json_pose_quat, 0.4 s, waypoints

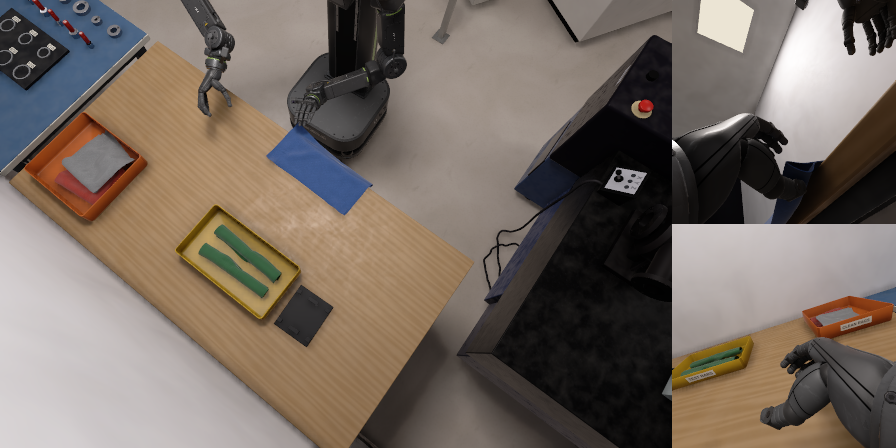R 637 -30 951, 40 75 -53, 88 -47 0, 56, tips 12 5 104, 18 74 105, 3 73 105, -11 74 102, -23 74 92. L 503 167 839, 93 35 -8, -8 -3 -100, 48, tips 13 -9 105, 17 -72 106, 3 -67 106, -10 -65 102, -23 -67 92. Base. Camera 1031 669 2095, -24 -16 -96, -55 83 0
{"right": {"position": [0.637, -0.030, 0.951], "rotation": [0.250, -0.750, -0.450, -0.416], "gripper": 0.056, "thumb": [0.012, 0.005, 0.104], "index": [0.018, 0.074, 0.105], "middle": [0.003, 0.073, 0.105], "ring": [-0.011, 0.074, 0.102], "little": [-0.023, 0.074, 0.092]}, "left": {"position": [0.503, 0.167, 0.839], "rotation": [0.556, -0.604, 0.421, -0.386], "gripper": 0.048, "thumb": [0.013, -0.009, 0.105], "index": [0.017, -0.072, 0.106], "middle": [0.003, -0.067, 0.106], "ring": [-0.010, -0.065, 0.102], "little": [-0.023, -0.067, 0.092]}, "base": [0.000, 0.000, 0.000]}

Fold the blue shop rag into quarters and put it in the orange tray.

{"right": {"middle": [0.003, 0.074, 0.105], "ring": [-0.010, 0.074, 0.102], "little": [-0.023, 0.076, 0.092]}, "left": {"position": [0.502, 0.167, 0.835], "gripper": 0.035, "thumb": [0.013, -0.015, 0.105], "index": [0.017, -0.067, 0.106], "middle": [0.003, -0.058, 0.106], "ring": [-0.010, -0.057, 0.102], "little": [-0.023, -0.057, 0.092]}}
